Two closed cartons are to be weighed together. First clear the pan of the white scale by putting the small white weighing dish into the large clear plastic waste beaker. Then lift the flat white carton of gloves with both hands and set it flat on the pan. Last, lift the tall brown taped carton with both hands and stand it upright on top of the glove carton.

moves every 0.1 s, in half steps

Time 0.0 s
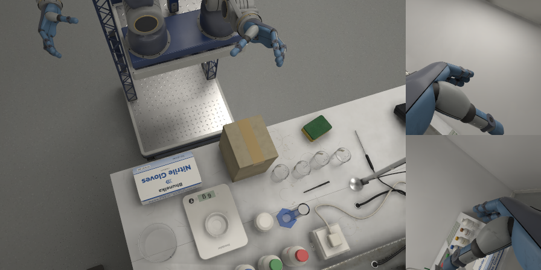C568 R413693392578486439445531423081t513490603i518589604m503590605r489590602e440630437 L533658357463483409411536529080t513510603i518411604m503411605r489410602e521629470

R499498503 L499498503
Rm500499500
Ri498500500m500484499r500491501
Ri496500500m500463488r500464495
R501500502i496500500m501453468r502447473
Ri497500500m502465463r502458456
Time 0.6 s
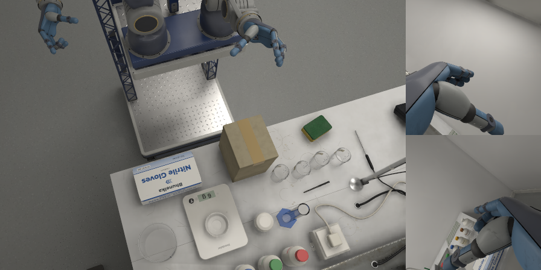C568 R413693392578486439445531423064t513490603i514589604m504544584r490542587e440630437 L533658357463483409411536529080t513510603i518411604m503411605r489410602e521629470

Rm501485474r502482464
Rr501497482
Rm500499495r500499494
Rt500501500i500499500m500500496r500500495
R513512483498494505500t500512501i500489501
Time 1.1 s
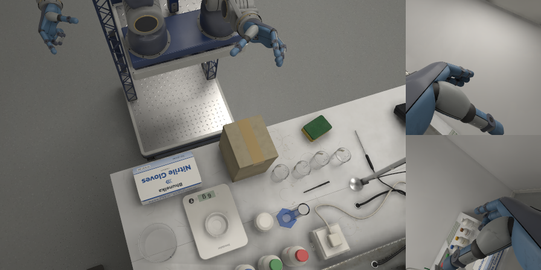C568 R413693391578486439445531422059t513491604i513587604m505536563r491534556e440630437 L533658357463483409411536529080t513510603i518411604m503411605r489410602e521629470

R534532451497482515500t500515501i500485501
R548544431497474523500t500514501i500485501
R558548428498474524500t500512500i500487500
R561546429496476525500t500513500i500488500
R562546428496476525500t500512500i500488500
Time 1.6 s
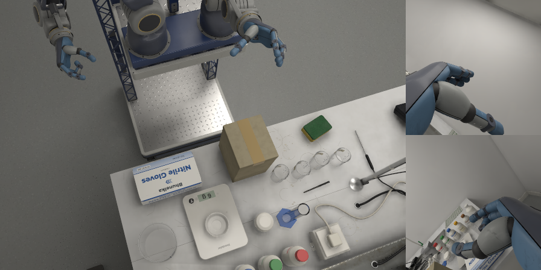C568 R428706373591503459460518410025t513513605i513564605m505537563r491534555e434632429 L533658357463483409411536529080t513510603i518411604m503411605r489410602e521629470

R563546429496476525500t500510500i500495500
R564546431496478525500t500503500i500495500
R565548433495480524500t500503500
R567548432495480524500t500504499i500494499
R565548433495482524500t501514496i502485496m501500498r500500498
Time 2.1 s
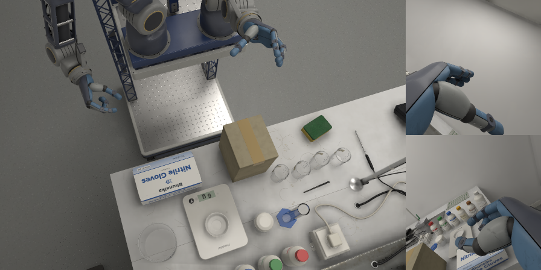C568 R447720354595523479477506403012t513521604i513556605m505536562r491534555e430636414 L533658357463483409411536529080t513510603i518411604m503411605r489410602e521629470

R566548435494482522500t500506499i500494499m500500499r501500500
R566550435494482522500t500497501i499505501m500500501r500500501
R567550436495484519500t499493502m500500501e496530440
R566552437495486519500e499532438
R566552437495486519500e506534434
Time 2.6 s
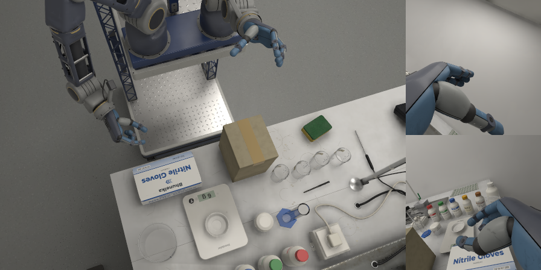C568 R465736336591541493493498400013t513521604i513557605m505536562r491534556e429644397 L533658357463483409411536529080t513510603i518411604m503411605r489410602e521629470

R566554437495486519500
R564556438495486519500
R564556438495486516500
R565556440495486516500
R565556440495488516500
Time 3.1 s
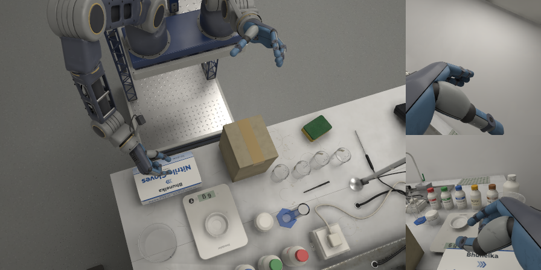C568 R483752318584555503508494401014t513521605i513558605m505536562r491534556e434656378 L533658357463483409411536529080t513510603i518411604m503411605r489410602e521629470

R563558441495488516500
R563560441495488516500
R561562442495488515500
R560562443495488515500
R558560444495490515500
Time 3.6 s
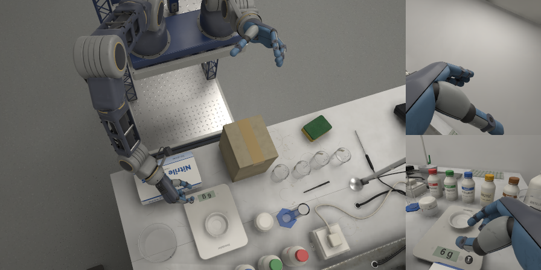C568 R500770302574567510521492403014t513521605i513558605m505536562r491534556e445672362 L533658357463483409411536529080t513510603i518411604m503411605r489410602e521629470

R544542459497494511500
R519516485
R502500499498500501500
hold
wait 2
R499496503
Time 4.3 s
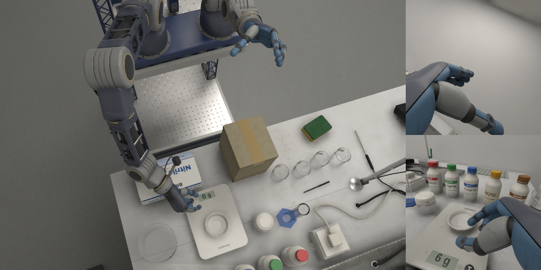C568 R504774298571569511523491403014t513521605i513558605m505536562r491534556e449678358 L533658357463483409411536529080t513510603i518411604m503411605r489410602e521629470

R498494505
hold
hold
R503500498
R525514488
